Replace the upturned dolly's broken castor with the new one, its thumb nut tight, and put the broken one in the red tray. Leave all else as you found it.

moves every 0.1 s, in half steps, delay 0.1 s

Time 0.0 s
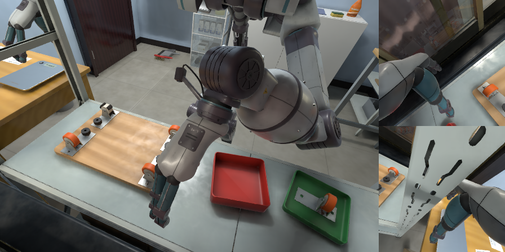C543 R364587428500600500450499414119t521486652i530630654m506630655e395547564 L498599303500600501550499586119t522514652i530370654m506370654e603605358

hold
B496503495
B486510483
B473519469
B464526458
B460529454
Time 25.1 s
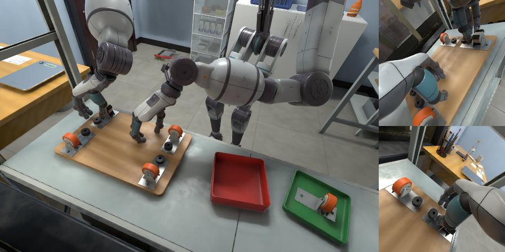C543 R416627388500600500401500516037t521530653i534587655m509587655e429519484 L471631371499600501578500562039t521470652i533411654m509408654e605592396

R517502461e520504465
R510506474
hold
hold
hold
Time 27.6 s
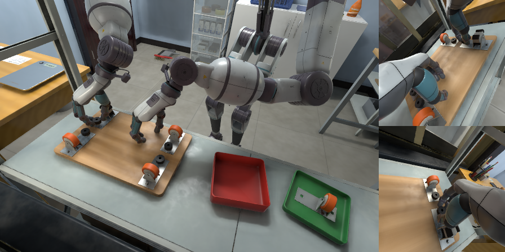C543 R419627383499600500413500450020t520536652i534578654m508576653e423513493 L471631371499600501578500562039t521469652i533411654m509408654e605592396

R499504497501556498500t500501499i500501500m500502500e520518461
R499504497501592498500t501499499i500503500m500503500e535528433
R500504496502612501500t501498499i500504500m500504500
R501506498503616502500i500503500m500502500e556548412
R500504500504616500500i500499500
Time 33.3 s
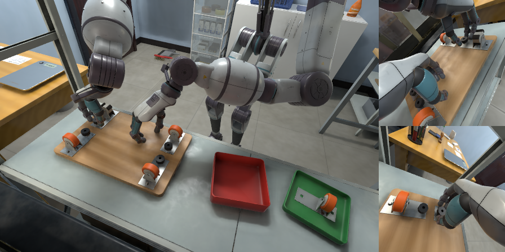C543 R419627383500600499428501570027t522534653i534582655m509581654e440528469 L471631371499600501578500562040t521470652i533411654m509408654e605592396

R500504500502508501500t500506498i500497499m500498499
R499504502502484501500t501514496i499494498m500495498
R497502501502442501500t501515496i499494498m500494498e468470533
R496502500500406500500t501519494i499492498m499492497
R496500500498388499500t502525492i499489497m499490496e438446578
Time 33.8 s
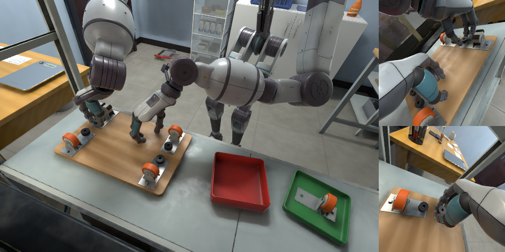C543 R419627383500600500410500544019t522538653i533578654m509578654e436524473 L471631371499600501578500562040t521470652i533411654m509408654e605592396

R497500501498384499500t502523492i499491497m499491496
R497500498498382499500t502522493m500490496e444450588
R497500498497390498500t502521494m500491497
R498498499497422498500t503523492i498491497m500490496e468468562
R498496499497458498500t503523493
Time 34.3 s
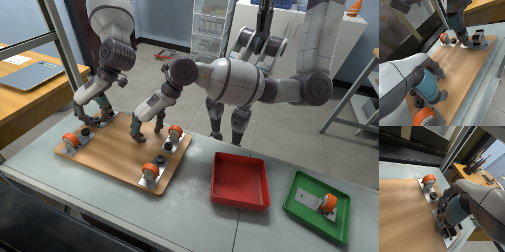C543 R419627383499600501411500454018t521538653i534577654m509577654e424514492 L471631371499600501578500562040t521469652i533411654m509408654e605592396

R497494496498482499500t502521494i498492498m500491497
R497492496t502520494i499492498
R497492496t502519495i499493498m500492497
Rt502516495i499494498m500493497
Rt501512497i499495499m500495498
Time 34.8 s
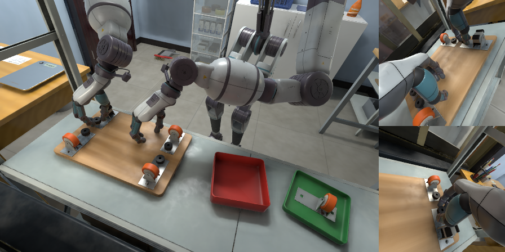C543 R419627384500600500415500447019t522538653i533578654m509578654e423512494 L471631371499600501578500562040t521470652i533411654m509408654e605592396

Rt501510497i499497499m500496498
Rt500507498i500498499m500497498
R499498497t500503499i500499499m500499499
R499504497t500501500i500500499m500499500
R499504497500508500500t500501500i500501500m500501500
R499504497500522500500t500500499
R499506497501558498500i500502501m500502500e520518456
R499506497501594498500t501498499i500503500m500503500
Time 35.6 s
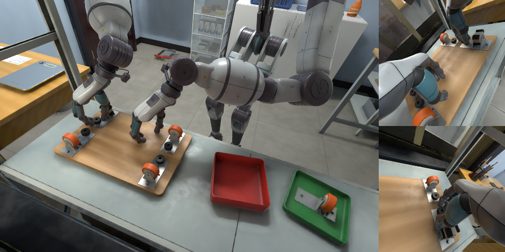C543 R419627383500600500409500457023t521535653i534579654m509579654e425514491 L471631371499600501578500562040t521470652i533411654m509408654e605592396

R501506498503612499500t501496500i500503500m500504500e550542415
R500506500504616500500
R500504500505616503500e564548410
R503508504506610501500t499502500m500498500
R503504499504578500500t499505500i500497500m500496500
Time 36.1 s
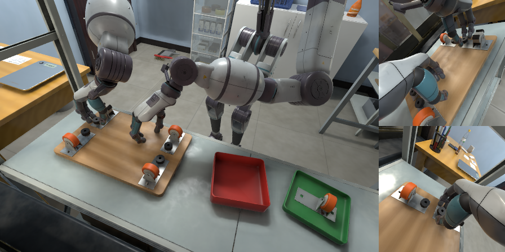C543 R419627383500600498415501553031t522532653i534582654m509583654e438526471 L471631371499600501578500562040t521470652i533411654m509408654e605592396

R500504500504542500500m500496500
R498504499503510502500t500504500i500497500m500497500
R498504499502484501500t501509498i499498500m500496499e494488503
R497502498500442500500t502522493i499492497m499491496
R496502500500406500500t503525491i498489496m499490495e445456561
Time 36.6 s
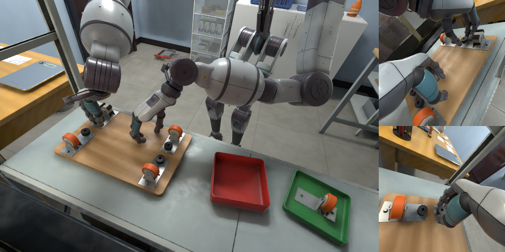C543 R419627383500600500426500567021t521537653i533580654m509577654e439526470 L471631371499600501578500562040t521470652i533411654m509408654e605592396

R496500500498388499500t503526491i498486496m499489495
R496500500498384499500t503528490i498485496m500488496e440448586
R497500498498384499500t503529489
R497500496498390499500t503528490e453456584
R499498497497420498500t503526491i499488496m499491496
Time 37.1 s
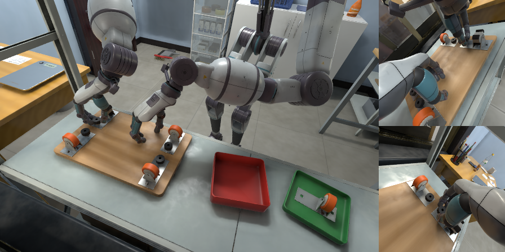C543 R419628383499600501403500474017t521539652i533578654m509575653e425515490 L471631371499600501578500562040t521470652i533411654m509408654e605592396

R499496497497456498500t502521493i499490497m499493497
R497494496t501517495i499492498m500495498
R500492496t501514496i499494498m500496498
Rt501512497m500497499
Rt500510497i499494498
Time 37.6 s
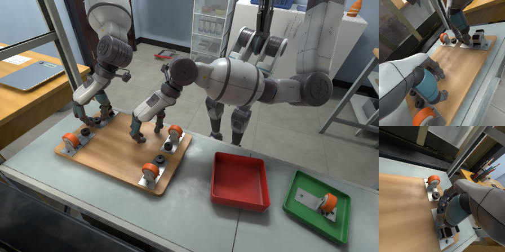C543 R419627384500600500415500448019t521538653i534579654m508577654e423513495 L470631371499600501578500562040t521470652i533411654m509408654e605592396

Ri499494498m500497498
Rt501510497
Rt501507498i499496499m500497499
R497498496500498500500t500503500i500499500m500499500
R499504497500500500500t501500500i500501500m500500501
R499504497500508500500t501500500m500501500e504500493
R499506497501522498500t500500499i500501500m500501500e508504482
R499506497501558498500i500502500m500502500
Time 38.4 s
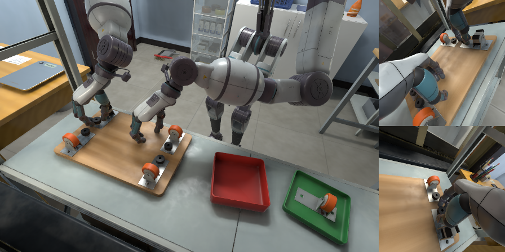C543 R419627383500600500413499451022t521536653i534580654m508578654e424513493 L471631371499600501578500562040t521470652i533411654m509408654e605592396

R500506500501592498500t501498500i500504500m500503500e535534433
R500506500502612501500t501498500i500503500m500503500
R499504497503616502500i500501500m500502500e558544409
R502510501506618501500
R500504500506612501500t501502500m501498500e567548418
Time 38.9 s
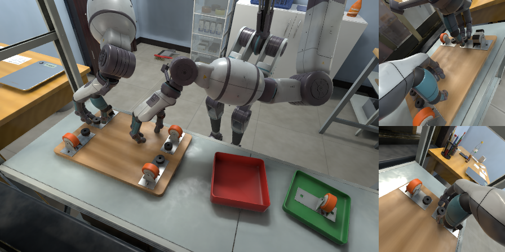C543 R419627383501600498406501534028t521533653i534583654m508581654e435524475 L471631371499600501578500562040t521470652i533411654m509408654e605592396

R502506501504578500500t501504500i500496500
R500504500504540500500
R499506502504508500500t500499500i500499500
R497504501502484501500t501508498i499498499m499495498
R498504499500444500500t502520494i499493497m499490496e467472534
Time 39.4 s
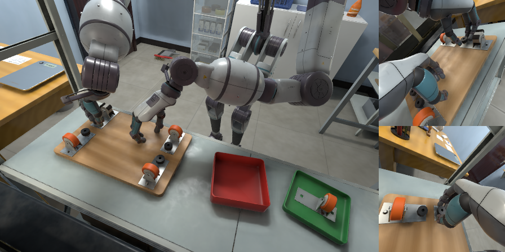C543 R419627383500600500430500572024t522535653i534580654m509579654e441528468 L471631371499600501578500562040t521470652i533411654m509408654e605592396

R498502499500408500500t502522493i499491497m499490496
R497500501500388500500t502524492i499490497m500490496e438448578
R497500501498384499500t503527491i498488497m499488495e439448585
R497500498497382498500t503529489i498487496m499486494e443450590
R497500498497388498500t504532487i498486495m499485493
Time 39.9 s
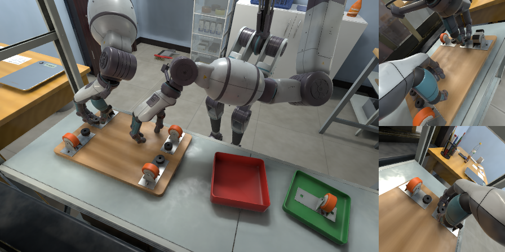C543 R419627383500600501400500494017t522540652i533578654m508576653e427517486 L471631371499600501578500562040t521470652i533411654m509408654e605592396

R498498499497422498500t503530488m500486494e467472564
R497496498497458498500t503527490i498488496m500488495
R497498496t502524491i498489496m500489495
R499496497t502522493i498490497m500490496
Rt502519493i499491497
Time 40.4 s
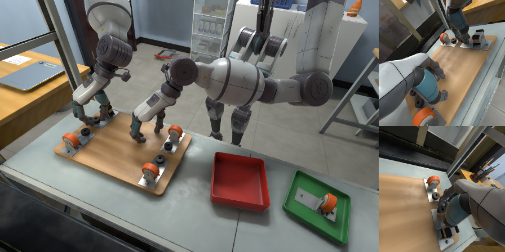C543 R419626383500600500415500448017t522540652i533578654m509576653e423512494 L471631371499600501578500562040t521470652i533411654m509408654e605592396

Rt502518494m500491496
Rt501517495i499492498
Rt501518494
R497500498t501519494i498491498
R498490499500498500500
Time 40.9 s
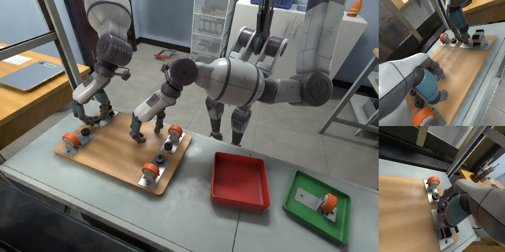C543 R419626383500600500415500448017t522540652i534578654m509576653e423512495 L471631371499600501578500562040t521470652i533411654m509408654e605592396

R498478499
R499466497
R499462497e495472504
R499474497
Rt501518494i498492497
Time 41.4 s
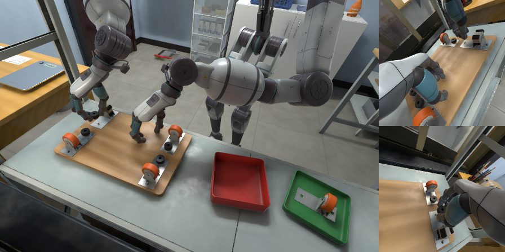C543 R419618383500600499415499447017t522540652i534578654m509576653e422507496 L471631371499600501578500562040t521470652i533411654m509408654e605592396

hold
hold
R499488502t502520493i499490497m499490496
R500472509t502522492m499489495
R501454526t502523492i498489496
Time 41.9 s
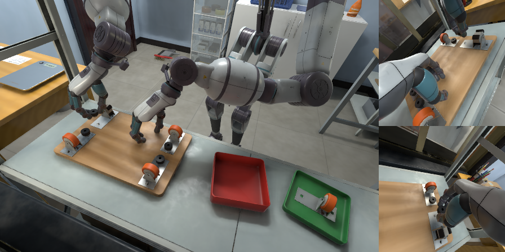C543 R419616384500600500415500447017t522540652i534578654m509576653e421506498 L471631371499600501578500562040t521470652i533411654m509408654e605592396

R505448549t502525492i498487496m500487495e483462550
R511456575e480462569
R514472593e479474582 L503520502
R517492606503502499500t502522492i498488496m499488495e480488592 L503508502
R516498607t501519494i498490497m499490496e484494594 L503490502
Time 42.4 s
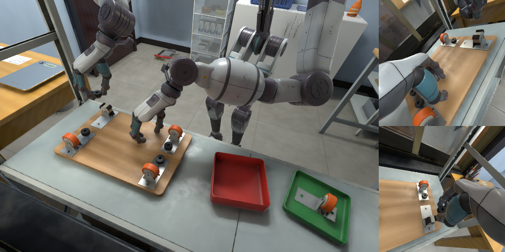C543 R422606401499600499415499447017t522540652i534578654m509576654e416499517 L471631372499600501578500562040t521469652i533411654m509408654e606592396

R516504610t501516495i498492498m499491497e488494594 L503456499
R520504612t501514496i498493498e493498599 L500424500t500503501m500500501
R518500611t501513496m500492497e497498599 L491406504498496499500
R520504612501502498500t501512497i498493498m500493497e501500601 L482414513500492500500t500501500
R517506613t501511497i499494498e506504604 L460430523501486498500
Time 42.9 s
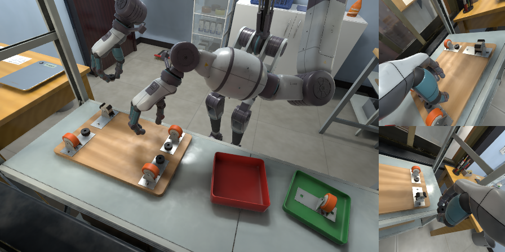C543 R427606430499600500415499448018t522539652i534579654m509576654e414498543 L470616372499600500577501564048t521476653i533408655m509408655e601589392

R516502610t501511497m500494498e513516615 L439446532501480498500
R517502606i499495499e520526619 L422468541499476497500
R516504598e523518607 L415484546498474499500
R513502576 L411494549498472499500
R509502549t500510497 L410502550498472499500e393488548
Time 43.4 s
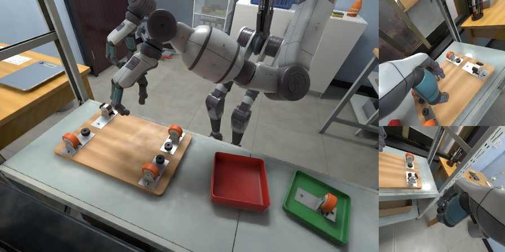C543 R432606457500600500414500449018t522539653i534579654m509577654e419502570 L453605381500600501563500578048t521476653i533408655m509408655e576587400

R503502523 L409504548500474500500e395482549
R501504507t500509498 L410508546499474502500e401480554
L416520544497474501500e409476548
R500500500 L425526540497476501500e424464526
Ri499496499m500495498 L447528530498482499500e445462504
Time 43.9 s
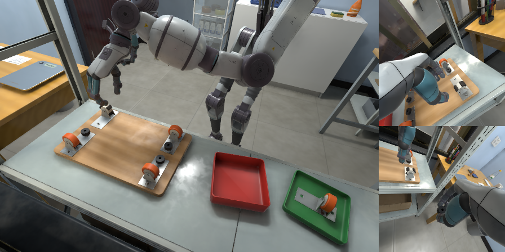C543 R433606461500600500414500449018t522538653i533578654m509576654e420502574 L430608393500600500543500590048t521476653i533408655m509408655e552581411

Rm500496498 L467524518500488500500e465468492
Rt500508498i499497499 L486516508e486484492
Rt500507498 L496506503501498503500e497494496
Rm500496499 L500500500
Rt500508498
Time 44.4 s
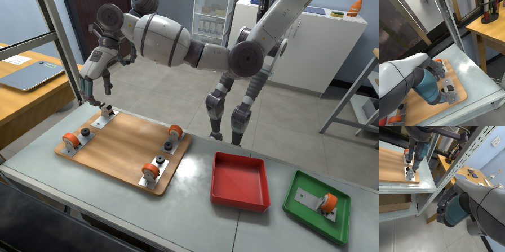C543 R433606461500600500414500449019t522538653i533579654m509576654e420502574 L424612396500600500535500594048t521476653i533408655m509408655e547576410

Rt501510497i499496499m500495498
Rt501511497i499495499
hold
R502498501t500511497m500494498 L500502500
hold
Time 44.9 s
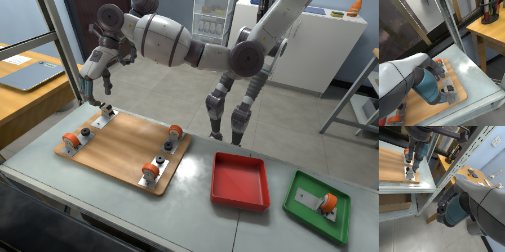C543 R433606461500600500414500449018t522539653i533579654m509576654e420502574 L424612396500600500536500593048t521476653i533408655m509408655e547576410

hold
Rt500510497
Rm499495498
Rt500509498i499496499 L500506500e498498495
Rm500495498 L502518501e503492483
Rt501510497i499495498 L504536500e507484472
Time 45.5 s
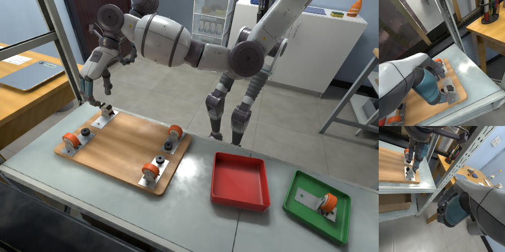C543 R433606461500600500414500449018t522539653i533579654m508576654e420502574 L424613397500600500536500593048t521476653i533408655m509408655e548576409

L506550497500500500500e510484469
L508556498e511496485
Rt501511497m500494498 L504550500e509508500
Rt501516495i499492498m499492496 L502534501t500497500i500502500m500503500
Rt501518495i499491498m499491496 L502524501t501491499i500505499m500505499
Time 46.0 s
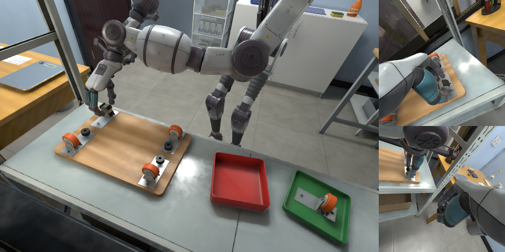C543 R433606461500600500414500449018t522539652i533579654m509576654e420502574 L425625396500600500536500593048t521476653i533408655m509408655e550575406

L503512499t500499500i500502500m500502500
R500500500t501518494 L501506498t500498500i500503500m500503500
Rt501517495 Lt500497500i500505500m500506500
Rt501514496i499493498m500493497 Lt500492500i500509500m500509500
Rt501513497 Lt500490500i500510500
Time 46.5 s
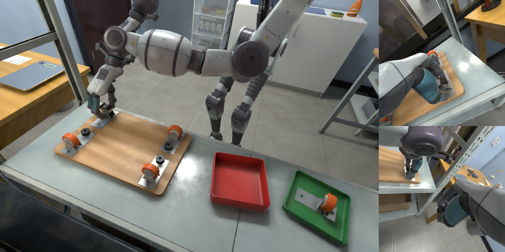C543 R433606461500600500414500449017t522539652i534578654m508576654e420502574 L425627396500600500536500593034t522470653i533415654m509415654e550576406

Rt500512497i499494498m500494498 Lt500492500i500504500m500505500
Rt500511497i499495498 Lt501492498i500504499m500505498
Rt500510497m500495498 Lt502475491i498512495m499513494
Rt500509497i499496499 L500498500t505460482i497521492m499521490
L500492500t505458482i497521492m499521490
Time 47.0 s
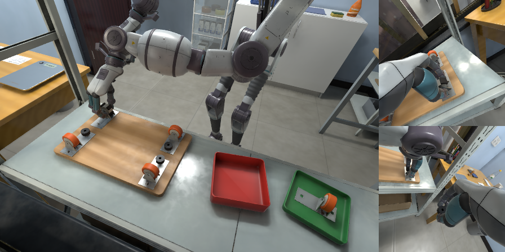C543 R433606461500600500414500449018t521539653i534578654m508576654e420502574 L425627396500600500536500593024t522464653i533420654m509420654e550576406

Rt501511497i499495499 L500482500t505458482i497523492m499523490
Rt501515496i499493498m500493497 L500474500
Rt501517495i499492498m500492497 L500470500
Rm500491496 L502468501i498523492
Rm500491497 L499474502
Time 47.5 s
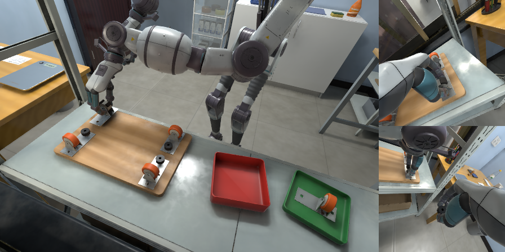C543 R433606461500600500414500449017t521539652i534578654m509576654e420502574 L425622396500600500536500593023t522464653i533420654m510420654e550575405

Rt501515496m500492497 L500486500
Rt501514496i498493498
Rt501513497m500493497
Rt501512497i499494498m500494498 Lt505459482i497521492m497522490
Rt501511497i499495498
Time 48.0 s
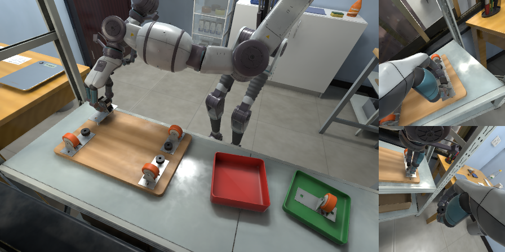C543 R433606461500600500414500449018t521539653i533578654m509576654e420502574 L425620396500600500536500593023t522464653i534421654m511420654e550574405

Rt501510498i499496499m500495499 Lt504460483m497521490
Rt501508498 L499498502
Rm500495498
Rt500507498i499497499m500496498
Rt500505498m500497498 Lt505459482
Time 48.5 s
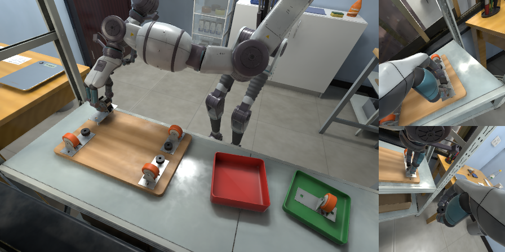C543 R433606461500600500414500449018t522538653i533578654m509576655e420502574 L425620396500600500536500593023t522464653i534420654m508420654e549574405

Rt500504499i499498499m500498499
Rt500506499m500497499 L501496498
Rt500512497i499495499m500494498 L503484499
Rt501519495i499491498m500491497 L506468497500502500500e504490481
Rt501517495 L522450489500508500500e520488465
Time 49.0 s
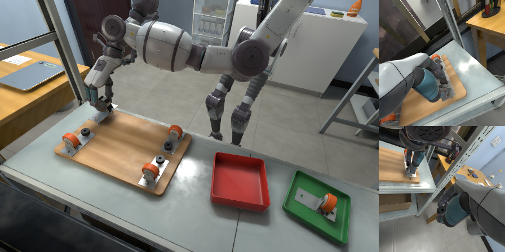C543 R433606461500600500414500449018t522538653i533579654m509576654e420502574 L426618396500600500536500593023t522464653i534420654m508420654e550573403

Rt501514496i499493498m500493497 L540442477498512499500e540490454
Rt500510497i499495498m499494497 L563450464500518500500e566496443
Rt500507498i499497499m500496498 L580466455501522498500e588502437
Rt500505499m500497499 L593486449501522498500e604506437
R500500500t500507498 L596496448501524498500e611504441
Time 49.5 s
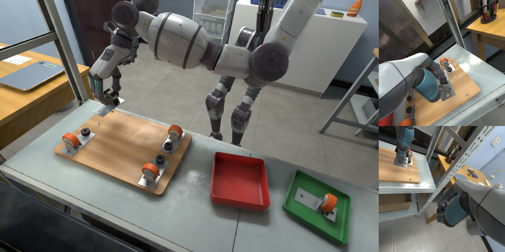C543 R433606461501600500414500449019t522538653i533578654m509576654e420502574 L440606388500600499549501587023t522464653i534420654m508420654e568573389

Rt500509498i499496499m500495498 L597500446501524498500e616500444
L598498445501524498500e619494447
L597500446503524499500e620490453
Rt500508498 L597502446503524499500e620484457
L597500446500524500500e620478462
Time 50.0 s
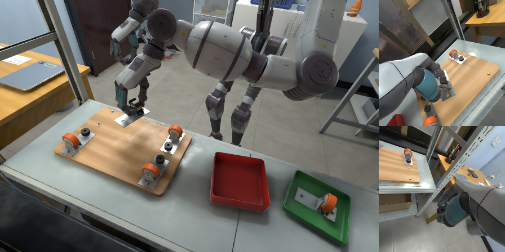C543 R433606461501600500414500449019t522538653i533578654m509576654e420502574 L464606375500600499566500575023t522464653i534420654m508420654e598571376

L598500445500524500500e622472467
L597500446503524499500e619468472
Ri499497499m500496498 L597500446503524499500e617462476
Rt500507498 L597500446501524498500e616456480
Rm500496499 L598502445500524500500e613452486
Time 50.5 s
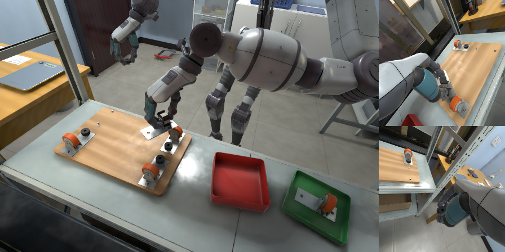C543 R433606461501600500414500449019t522538653i533578654m509576654e420502574 L489606361500600499581500559023t522464653i534420654m508420654e628562369

Rt501509498i499496499 L598500445502524501500e611448491
Rt501512497i499495499m500494498 L598502445503524499500e606446495
L598498445502524501500e598440497
Rt501511497 L597502446501524498500e594440500
Rt500509498m500495498 L597502446500524500500e588440503
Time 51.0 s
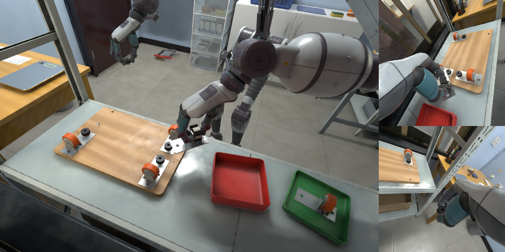C543 R433606461500600500414500449018t522539653i533579654m509576654e420502574 L514606347500600499592500540023t522464653i534420654m508420654e654548367

Rt500508498i499496499 L597500446502524501500i496522492m500522490
Rt500507498m500496498 L597504446503522499500
Rt500506498i500497499 L592510446503522499500
Rt500506499m500497499 L583526450500522500500
Rt500507498m500496499 L572536458500520500500
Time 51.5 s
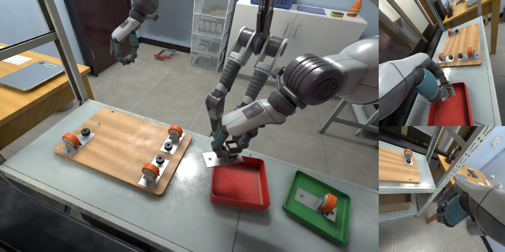C543 R433606461500600500414500449019t522538653i534578654m509576654e420502574 L538608334500600499598500520023t522464653i533420654m510420654e672536370

Rt501511497i499495499m499494498 L550538473501514498500
L528530483
Rm500495498 L510516494500502500500
Rt500509498i499496499 L504506497
Rt500508498
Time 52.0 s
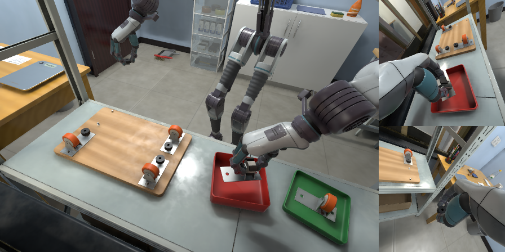C543 R433606461500600500414500449018t522539653i534578655m509576654e420502574 L547615328500600499599500511023t522464653i533420654m510420654e674535371

Rm500496498
Rt500507499i499497499 L499500502
Rt500506499 L499514502
L499530502
Ri499498499m500497499 L499550502
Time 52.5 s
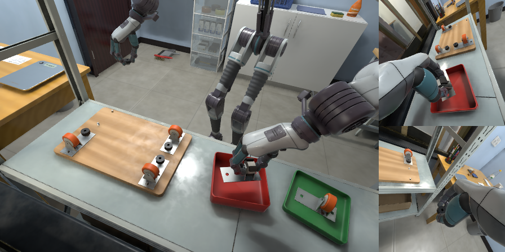C543 R433606461500600500414500449019t522538653i533578654m509576654e420502574 L547617328500600499599500511023t522464653i533420654m510420654e674537372

Rt500505498m500498499 L499558502
Rt500505499i500499500 L499554502e487518502
Rt500506498i500498499m500497499 L500540500500500500500
Rt501510498i499495499m500495499 L500522500
Rt501511497m500494498 L501516503
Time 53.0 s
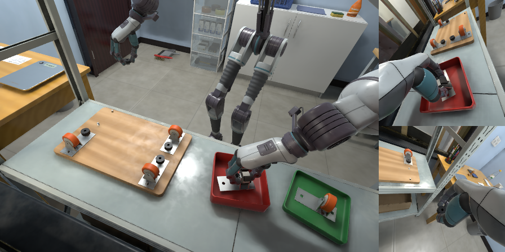C543 R433606461500600500414500449019t522538653i534579654m509577654e420502574 L547630328500600500599500511023t522464653i533420654m510420654e671541372

Rt501512497i499494499 L500504500
Rt501510497
Rt500509498i499495499m500495498
Rt500507498i499497499m500496498
Rt500506499 Lt504469489i499516495m498516493
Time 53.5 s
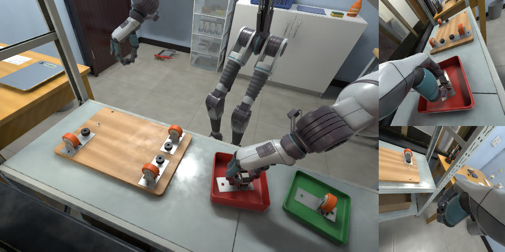C543 R433606461500600500414500449018t522538653i534578655m509576654e420502574 L547630329500600500599500511023t522464653i533420654m510420654e671542372

Rt500505499i499498499m500497499 Lt501489497i500506498m499506498
Lt500501500i499500500m501500500
Rt500506498 Li499499500m500499500
Rt500507498 Li499499500m500499500
Ri500497499 L502504501t500499500i500499500m500499500
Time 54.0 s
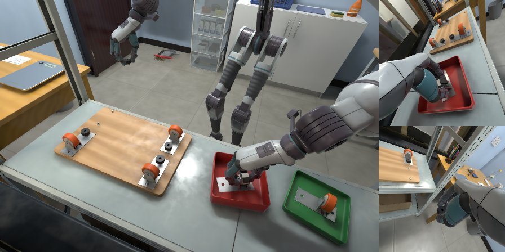C543 R433606461500600500414500449019t522538653i533579654m509576654e420502574 L547631329500600500599500511028t522467653i533419654m511419655e671542372

Rt501510498i499495499m500495498 Lt500501500i500497500m500498500
Rt501512497i499494499m499493498 L500492500t500506500i500493500m500493500
Ri499494498m499493497 L500480500t500503500i501496500m499496500
L501456498t500504500i501496500m499496500
Rt500509498i499496499m500495498 L503434499500502500500t500505500i501494500m499495500
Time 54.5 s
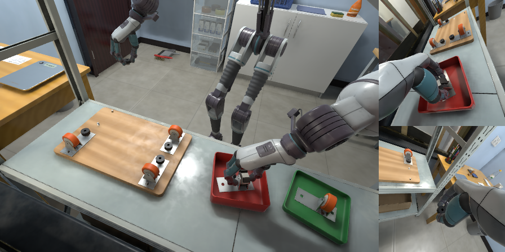C543 R433606461500600500414500449018t522538653i533578654m509576654e420502574 L547628329500600500599500511037t522471653i533413655m510413655e672540372

Rt500508498m500496498 L512416495500506500500t500506500
L528414491500512500500i500497500
L553430479502522501500
Rt500507498i499497499m500496499 L576450471503532499500m500499500
Rm500497499 L593474465503536499500
